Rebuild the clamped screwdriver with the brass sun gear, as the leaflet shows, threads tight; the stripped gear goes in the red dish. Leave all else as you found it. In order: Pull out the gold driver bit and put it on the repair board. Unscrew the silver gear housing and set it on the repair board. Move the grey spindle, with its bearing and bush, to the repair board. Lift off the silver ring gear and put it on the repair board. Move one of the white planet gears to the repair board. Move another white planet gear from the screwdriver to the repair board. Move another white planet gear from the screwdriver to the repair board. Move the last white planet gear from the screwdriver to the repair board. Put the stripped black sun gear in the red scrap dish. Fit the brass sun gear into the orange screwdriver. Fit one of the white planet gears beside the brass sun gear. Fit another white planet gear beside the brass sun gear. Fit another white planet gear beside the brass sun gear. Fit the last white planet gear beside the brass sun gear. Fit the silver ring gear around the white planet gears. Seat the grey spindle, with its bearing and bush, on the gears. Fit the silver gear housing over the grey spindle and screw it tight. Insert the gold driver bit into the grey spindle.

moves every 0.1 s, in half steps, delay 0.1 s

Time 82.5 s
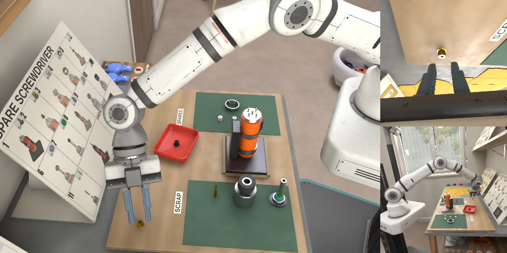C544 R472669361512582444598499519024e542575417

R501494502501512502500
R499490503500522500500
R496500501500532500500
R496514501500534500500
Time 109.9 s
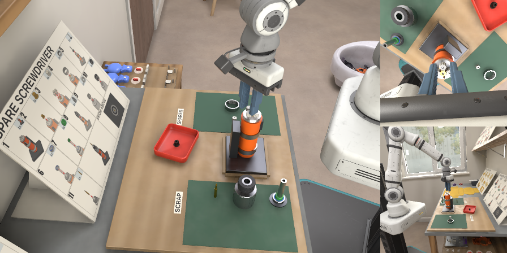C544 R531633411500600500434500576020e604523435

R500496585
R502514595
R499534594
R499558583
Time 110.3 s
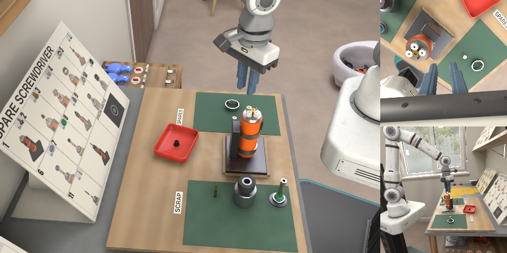C544 R531633427500600500435500576020e607522440

R499574570
R500588553
R501594540
R500596525
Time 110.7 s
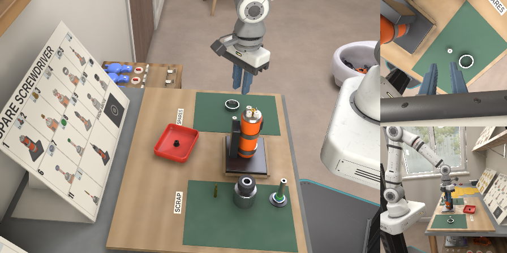C544 R531648443500600500435500576020e598525443

R500592517
R501576508
R501552504
R500526500
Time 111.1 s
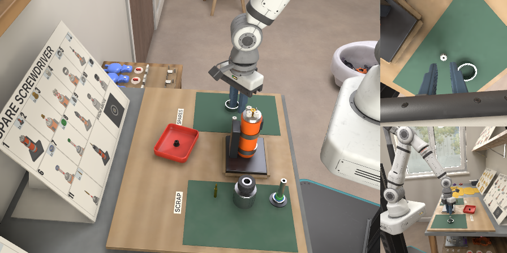C544 R531668447500600500434500575020e582531445

hold
hold
hold
hold
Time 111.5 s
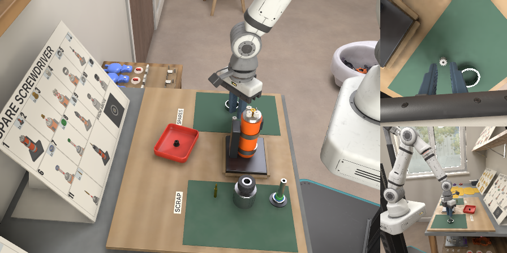C544 R531671447500600500434500575020e579533445

R501512502
R501524502
R500522500
R500512500
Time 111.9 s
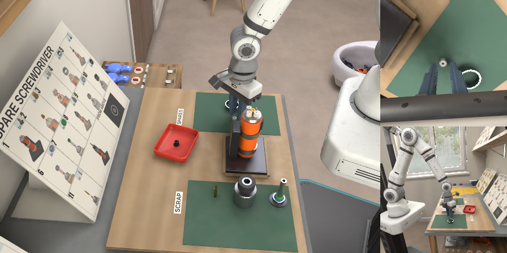C544 R531674447500600500434500575020e577534445

R502506499
hold
hold
R500498500500498500480
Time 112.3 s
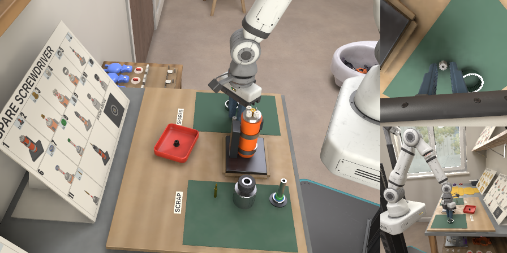C544 R531676447500600500434500575020e575535445

hold
R500500500500500500500
hold
hold
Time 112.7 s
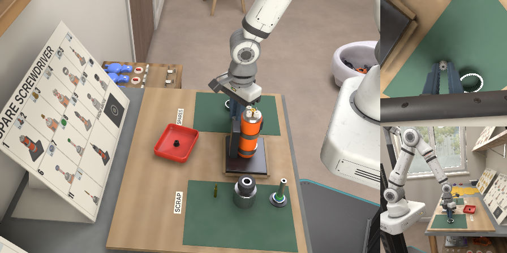C544 R531675447500600500434500575011e575535445

hold
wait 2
R500478500
R500454500
R501432497
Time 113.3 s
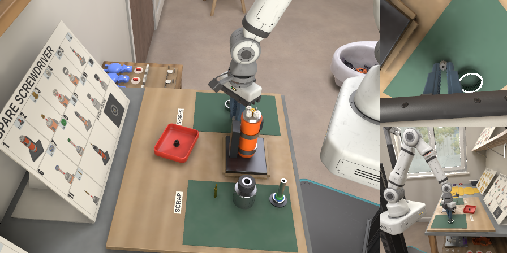C544 R531674447500600500434500575010e577534445

R502420493
R503410484
R506404475
R508404461
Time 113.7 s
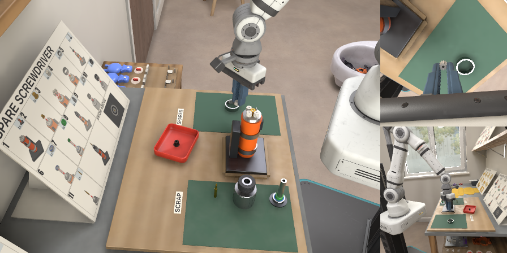C544 R531657445500600500434500575010e591527444

R510412450
R514424436
R516434424
R518450417
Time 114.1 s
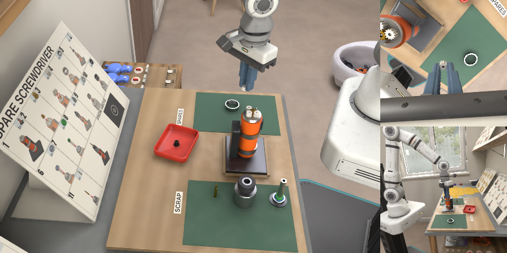C544 R534637435500600501434499575010e607522441

R518470417
R513490434
R507506455
R505520477
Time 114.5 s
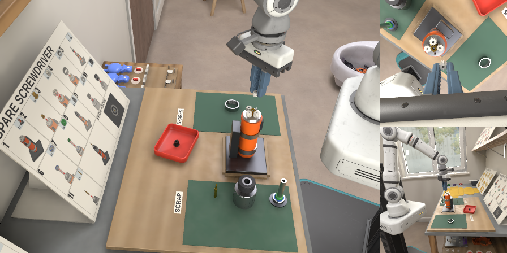C544 R537630418500600501434499575010e612521439

R502526493
R500518500
hold
R500500500
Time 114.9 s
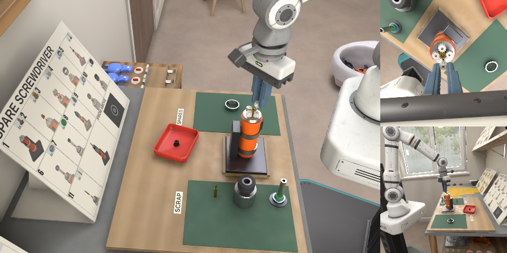C544 R537634415500600500434500575010e610522438

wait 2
R500502500
R500506500
R500510500
R500512500
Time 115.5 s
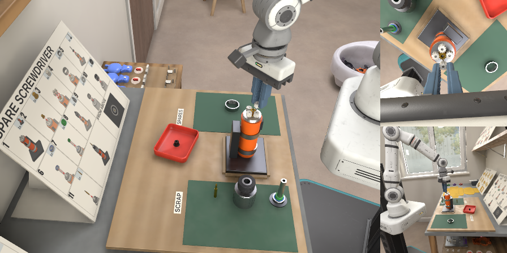C544 R537635415500600500434500575010e609522438

R500514500
R500514500
R500510500
hold
